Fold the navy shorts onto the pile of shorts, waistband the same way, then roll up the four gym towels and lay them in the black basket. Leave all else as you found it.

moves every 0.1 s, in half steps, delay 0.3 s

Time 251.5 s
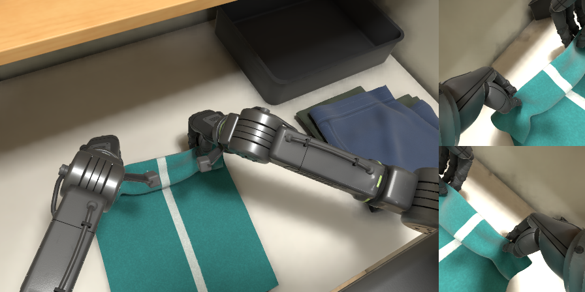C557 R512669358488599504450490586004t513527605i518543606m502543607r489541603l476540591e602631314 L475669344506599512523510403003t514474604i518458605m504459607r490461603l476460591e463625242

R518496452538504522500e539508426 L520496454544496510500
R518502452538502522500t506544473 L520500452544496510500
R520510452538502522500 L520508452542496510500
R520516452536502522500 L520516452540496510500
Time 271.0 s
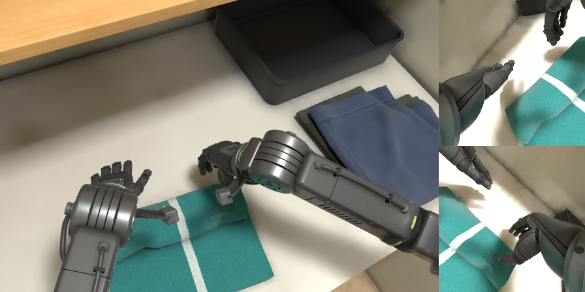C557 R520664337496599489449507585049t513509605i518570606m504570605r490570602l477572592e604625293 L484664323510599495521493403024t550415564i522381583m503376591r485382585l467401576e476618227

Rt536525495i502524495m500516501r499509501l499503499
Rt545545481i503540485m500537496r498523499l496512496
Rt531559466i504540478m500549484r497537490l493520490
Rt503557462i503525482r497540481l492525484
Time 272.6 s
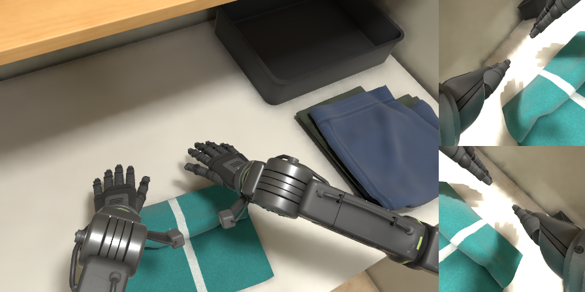C557 R521669334492600502450494586026t549587563i523621581m503629585r485622582l467603572e608628289 L485669320505600507522506403025t546413562i523379581m503371585r486379582l467397571e477621220

R502558488536500516500t498501500 L508560490536498514500
R502560490532500516500t498501500 L508560494536500512500
R502556490526500514500 L508556492528500510500
R502550490518498510500t501500500 L508550490520500506500
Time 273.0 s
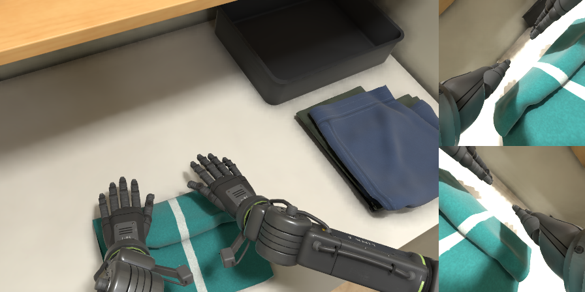C557 R522678332486596523452473583026t548586563i523621581m503629585r485622582l467603572e611632281 L486678317496596527522527406025t546413562i523379581m503371585r486379582l467397571e484627211

R502536488t501500500 L508538490512500504500
R504526488 L506528490
R504514492502500502500t501500500 L504516492
Rt499500500
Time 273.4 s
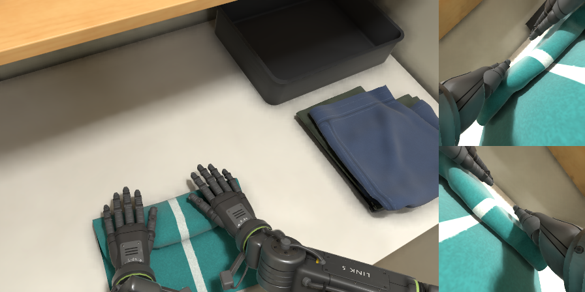C557 R521687331479591536454458578025t547587563i523621581m503629585r485622582l467603572e610634273 L487687317491591541520542412025t546413562i523379581m503371585r486379582l467397571e496632207

R502502498t501500500
Rt499500500
Rt501500500
Rt499500500
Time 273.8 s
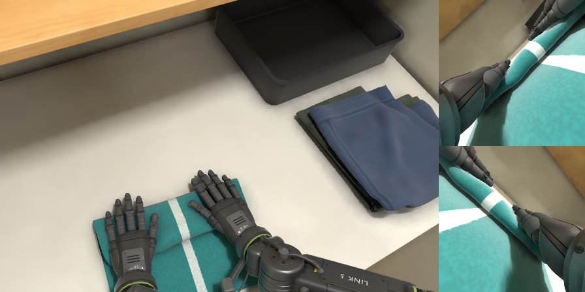C557 R522689330478590537454457578025t548587563i523621581m503629585r485622582l467603572e610634271 L487689316491590543520544412025t546413562i523379581m503371585r486379582l467397571e500633207

hold
R502498498 L502498498
R504498494 L504498494
R506498488 L506498488
R510498480 L508500480
R512498474 L510500472
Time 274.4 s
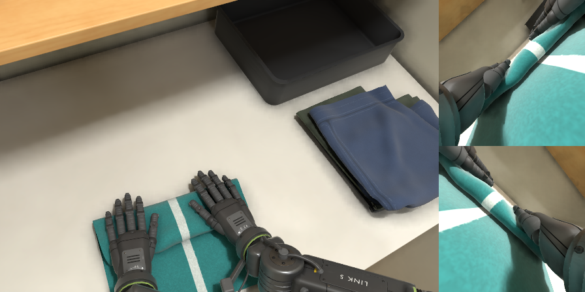C557 R522689330478590537454457578025t546587563i523621581m503629585r485622582l467603572e610634271 L487689316491590543520544412025t546413562i523379581m503371585r486379582l467397571e500633207

R512498470 L512498468
R512498468e516502488 L514498468
R512500466 L514498468
R512500468 L514500468
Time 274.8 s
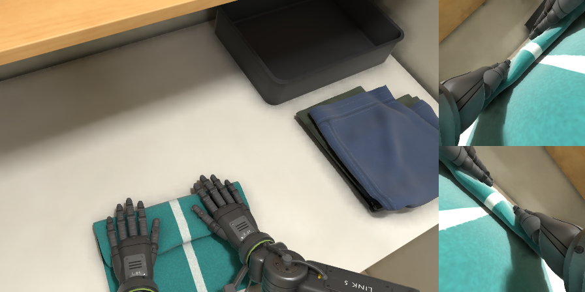C557 R523689327478590537454457578025t546587563i523621581m503629585r485622582l467603572e611635270 L488689313491590543520544412025t546413562i523379581m503371585r486379582l467397571e501634205

R512500470 L512500470
R512500474 L510500472
R510500478 L508500480
R508500484 L508500484
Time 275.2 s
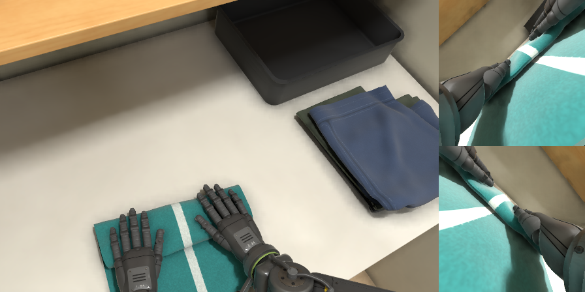C557 R525689322478590537454457578025t546587562i523621581m503629585r485622582l467603572e614635267 L490689308491590543520544412025t546413562i523379581m503371585r486379582l467397571e502634199

hold
Lt501500500
R502498498
hold
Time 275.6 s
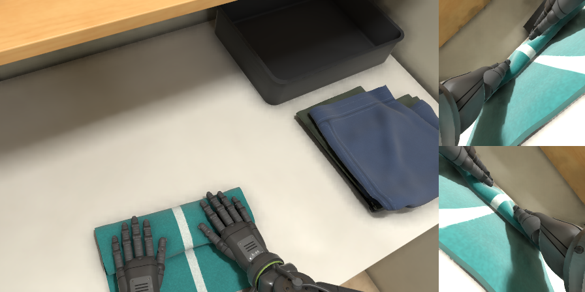C557 R526689319478590537454457578025t546587562i523621581m503629585r485622582l467603572e616635265 L492689305491590543520544412025t546413562i523379581m503371585r486379582l467397571e504634196

hold
hold
B507499500
B520497500
B534496501
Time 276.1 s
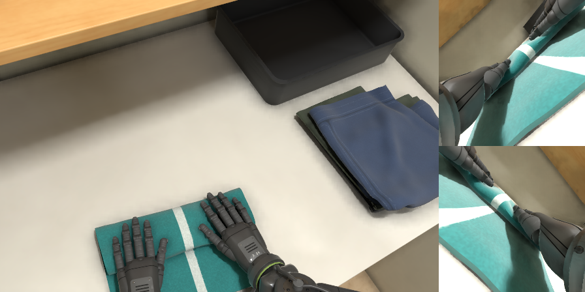C557 R526689318478590537454457578025t546587562i523621581m503629585r485622582l467603572e616635265 L492689304491590543520544412025t547413562i523379581m503371585r486379582l467397571e504634195

B545495501
B552494501
B554493501
B550493501
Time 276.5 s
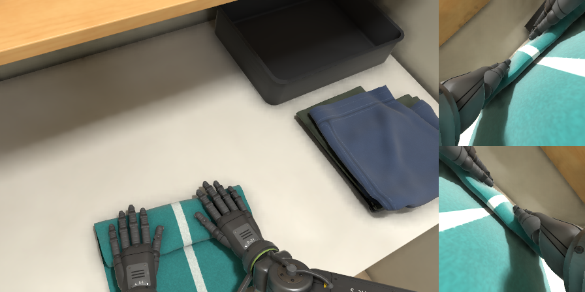C557 R523689326477590537454456577025t546587563i523621581m503629585r485622582l467603572e613635271 L489689312491590543520544413025t547413562i523379581m503371585r486379582l467397571e501634202

B543494501
B531496501
B517498500
hold
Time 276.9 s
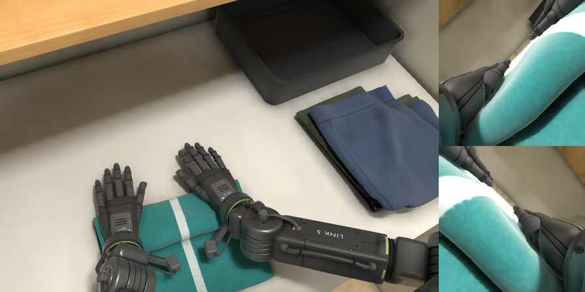C557 R514689348478590537454457578025t546587563i523621581m503629585r485622582l467603572e605635292 L480690333491590543520544412025t547413562i523379581m503371585r486379582l467397571e493634222

L502496492
hold
hold
hold
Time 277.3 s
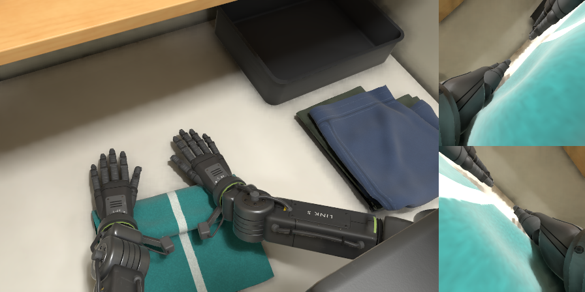C557 R512689353478590537454457578025t546587563i523621581m503629585r485622582l467603572e602635300 L478689339491590543520544412025t547413562i523379581m503371585r486379582l467397571e490634229

hold
hold
hold
hold
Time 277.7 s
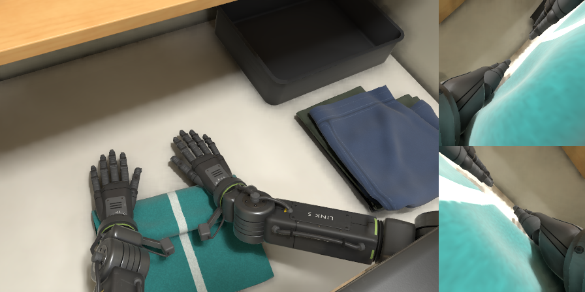C557 R512689353478590537454457578025t546587563i523621581m503629585r485622582l467603572e602635300 L477690339491590543520544412025t547413562i523379581m503371585r486379582l467397571e490634230

hold
hold
R502484496 L504484498
R502468490 L510468496
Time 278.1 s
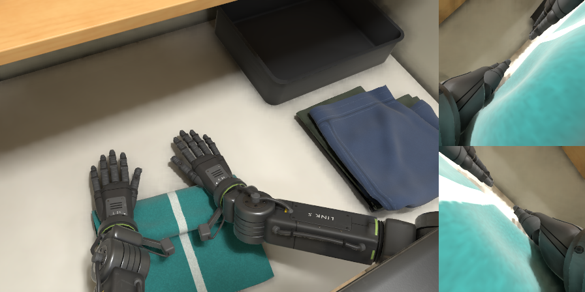C557 R512689353477590537454457577025t546587563i523621581m503629585r485622582l467603572e602635300 L478689338491590543520544412025t547413562i523379581m503371585r486379582l467397571e490634230

R504448480 L516448490
R508434472500502502500 L520434482498502498500
R514430464496502502500 L520428472498502496500
R520430456492500504500 L520428460496502492500
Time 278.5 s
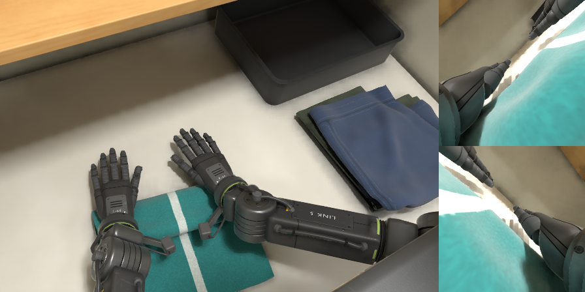C557 R512686352478590537454457578025t546587563i523621581m503629585r485622582l467603572e603635299 L478687338491590543520544412025t547413562i523379581m503371585r486379582l467397571e490634229

R527436448490500504500 L521434450496502490500
R531442444490500504500e544494480 L519442442494500488500
R533454444490500504500 L517452438496500490500
R531464448 L513462440496500492500
